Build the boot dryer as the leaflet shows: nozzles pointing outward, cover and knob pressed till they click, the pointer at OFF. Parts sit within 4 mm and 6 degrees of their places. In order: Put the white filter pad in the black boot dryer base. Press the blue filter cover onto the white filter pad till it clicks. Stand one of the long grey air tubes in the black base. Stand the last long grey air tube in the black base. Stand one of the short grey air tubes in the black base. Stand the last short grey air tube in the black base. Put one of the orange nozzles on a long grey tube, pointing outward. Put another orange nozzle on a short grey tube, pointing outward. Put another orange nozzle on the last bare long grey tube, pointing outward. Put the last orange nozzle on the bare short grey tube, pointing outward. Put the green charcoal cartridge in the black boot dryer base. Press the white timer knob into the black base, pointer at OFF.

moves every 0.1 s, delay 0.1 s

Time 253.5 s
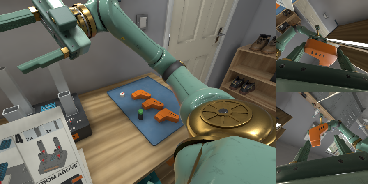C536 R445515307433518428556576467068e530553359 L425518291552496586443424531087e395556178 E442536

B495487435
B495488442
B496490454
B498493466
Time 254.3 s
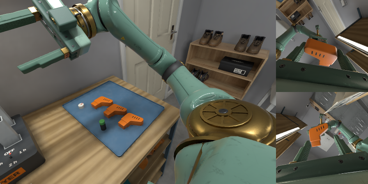C536 R445515307433518428556576467068e535553359 L425518291552496586443424531087e394556182 E442536

hold
hold
hold
E501500
E516500
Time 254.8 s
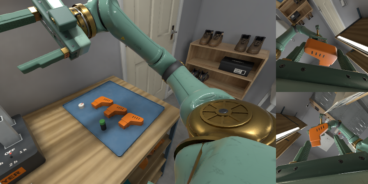C536 R445515307433518428556576467068e535553359 L425518291552496586443424531087e394556182 E442536

E543499
E578497
E607496
E625495
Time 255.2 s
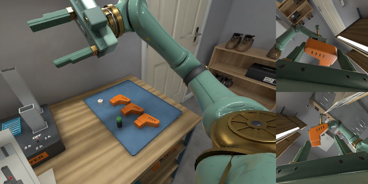C536 R461515317420518443548576457068e560553349 L439518306568496573450424542087e387556205 E454536

E626495
E612496
E582497
hold
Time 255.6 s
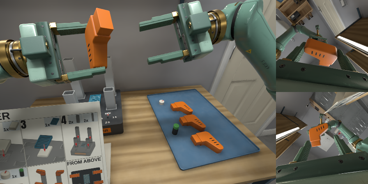C535 R509516325402518491520576438068e611553304 L484518326596496529478424561087e388557265 E483535

hold
hold
hold
hold
hold
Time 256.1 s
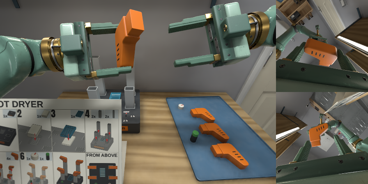C534 R519516324402518502513576437068e618553291 L495518328598496519485424563087e393557278 E490534

hold
L498502513508496504500
L496505529516491509500
L495507540520488513500
L493508546523486517500
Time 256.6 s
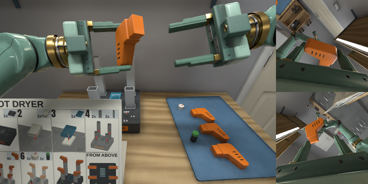C534 R519516324402518502513576437068e618553291 L494520336596501526488414550087e394556279 E490534

L491508548524486520500e508482509
L488508550525486521500e509481509
L485508550524486523500
L482508550523486525500
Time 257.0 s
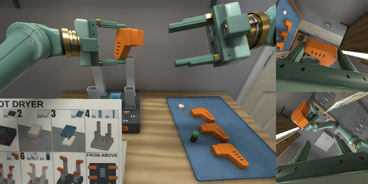C534 R519516324402518502513576437068e618553291 L489524357587516547509402516087e399550283 E490534

L479507549522487527500
L476506548521487528500
L473504545518487529500
L470502543517488530500
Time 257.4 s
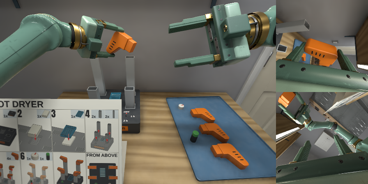C534 R519516324402518502513576437068e618553291 L480527378567529569547412491087e404543287 E490534

L466500541516489531500
L463498538514489532500
L459495535513488533500e514477504
L458493530511488533500
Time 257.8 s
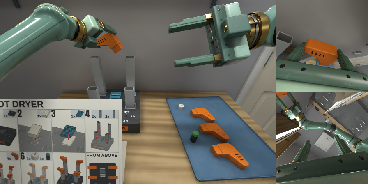C534 R519516324402518502513576437068e618553291 L465528395539537584583447485087e411535290 E490534

L458491525508489532500
L461492520506491529500
L470499515505493523500
L480506509503494515500
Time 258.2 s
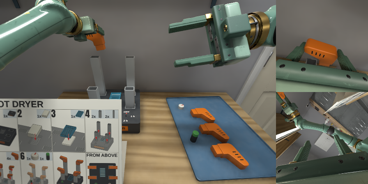C534 R519516324402518502513576437068e618553291 L448525406509538592599490494087e418527291 E490534

L490506504501497508500
hold
hold
hold
hold
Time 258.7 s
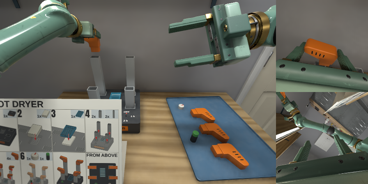C534 R519516324402518502513576437068e618553291 L444527408502538593600500498087e419527292 E490534

L500499500
hold
hold
L497506496
L493512493501500500500
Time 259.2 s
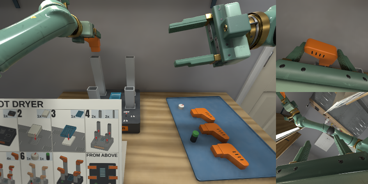C534 R519516324402518502513576437068e618553291 L444527408502538593600500498087e419527292 E490534

L494511495
L498506498
hold
hold
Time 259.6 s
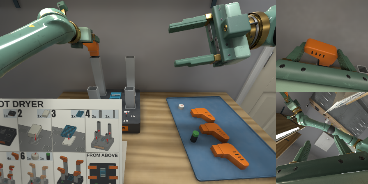C534 R519516324402518502513576437068e618553291 L443532406502537593600500498087e415530291 E490534

hold
hold
L499499499
L498500499500499501500
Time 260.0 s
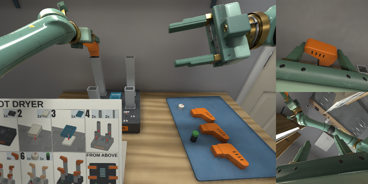C534 R519516324402518502513576437068e618553291 L443532406502537593600500498087e415530291 E490534

L498502500
L499504500500500500500
L500505499
L500505499
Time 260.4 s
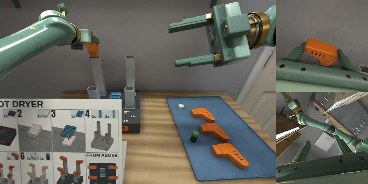C534 R519516324402518502513576437068e618553291 L442533406501537593600501498087e414531291 E490534

L500505499
L500505499
L500505499
L500505500
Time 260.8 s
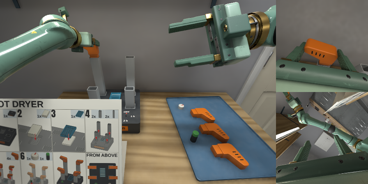C534 R519516324402518502513576437068e618553291 L442536406501537593600501498087e414532291 E490534

L500505500
L500505499
L500504499
L500504499
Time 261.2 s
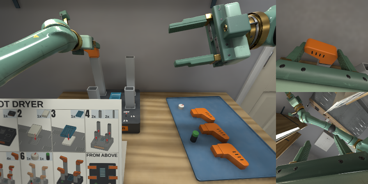C534 R519516324402518502513576437068e618553291 L442538406501537593600501498087e413534291 E490534

L500505499
L500505499
L499508500499500500500
L499510501
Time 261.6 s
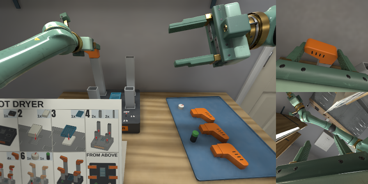C534 R519516324402518502513576437068e618554292 L442539406501536593600500498087e412535291 E490534

L500513501
L500500501500500500500
hold
hold
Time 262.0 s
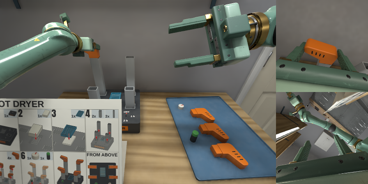C534 R519516324402518502513576437068e618553291 L442539406501536593600500498087e412535291 E490534

L500501499
hold
hold
R506512508498501495505 L500501500499500500519
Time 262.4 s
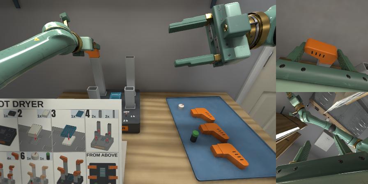C534 R519516324402518502513576437068e618553291 L442539406501536593600500498087e412535291 E490534

R513526516496502488500 L500500498
R518535522494503482497 L500494486
R520541524492504476500 L498488472
R521543525491505472500 L494486459
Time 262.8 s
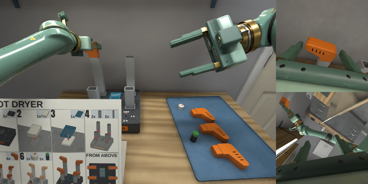C534 R525528331408538503526567431070e619552290 L442538402501537593600500498106e410535289 E490534

R523543525491507469500 L489486451499500500500
R525544526492509467500 L481488446498501500500
R524541525493510466500 L475490446497501500500
R524539524493512466500 L471493447497501500500
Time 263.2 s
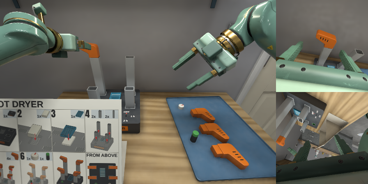C534 R536547343434575504542541419070e615545295 L436532381502537593600500498106e393534279 E490534

R525538524495513465500 L469496447496501500500
R525537523496513465500 L468498447496501500500
R526536523498513465500 L468499447496502500500
R527535524500514465500 L468502448496502500500
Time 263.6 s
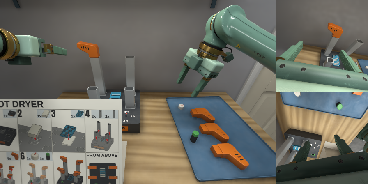C534 R547564353479598504539512409070e607538302 L423531358503541591600500496106e377533261 E490534

R527534524501514465500 L467505447495501501500
R527533524502513467500 L468510449495501501500
R527534525504512468500 L469513449496502500500
R526535525505511469500 L469516450496502500500
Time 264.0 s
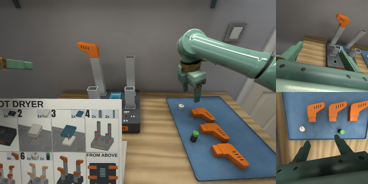C534 R559579364530595504522497402070e595535310 L409534336505546589600501494106e366535238 E490534

R526537525506510470500 L469519450496501500500
R524535523506508475500 L470521451496501500500
R522535519505506480500 L471521452496501500500
R517532511504503488500 L473520455497501500500e513509440
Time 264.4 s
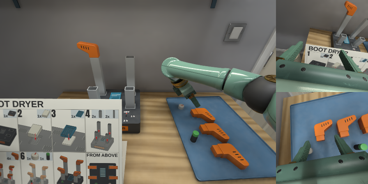C534 R570594374565576502506498400070e579543315 L396542314506550586600501493106e364539209 E490534

R512527504 L476518461498501500500
R507517501 L480514467498501500500
L485511475
L491506487
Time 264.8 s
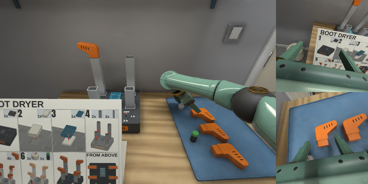C534 R575603377571571503504500400070e575551316 L386549299507553585600501491106e370542186 E490534

L497502495
hold
hold
hold
hold
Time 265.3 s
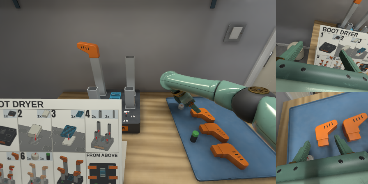C534 R575604377570571503504500400070e576551316 L385551297507553584600500491106e372543182 E490534

L499500500
R499500499
hold
hold
R500499500
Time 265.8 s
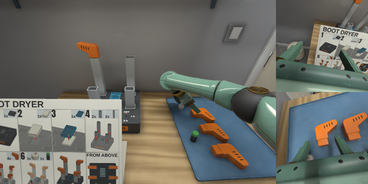C534 R574604376570571503505500400070e575551316 L384551297507553584600500491106e372543182 E490534

hold
R503505500
R508514501
R511520502500500499500
R510522501 L500499500
